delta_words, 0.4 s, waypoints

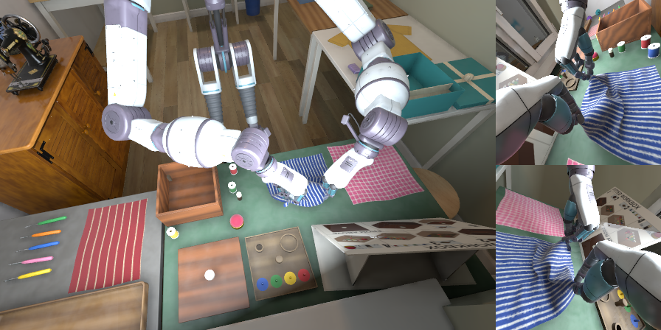R 88 672 326, 0 100 0, 90 0 -44, 0, tips 20 49 151, 25 67 153, 9 56 78. L 228 675 350, 0 100 1, 72 -1 70, 0, tips 13 -64 146, 28 -52 148, 8 -56 79. Base. Camera 745, -6 83 56, 100 7 0

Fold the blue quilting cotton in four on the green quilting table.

R right 7 down 38 near 36 tipaway 0t504519493i503482492 L right 6 down 38 near 36 tipaway 0t511493497i501505497m500501501 B500500500
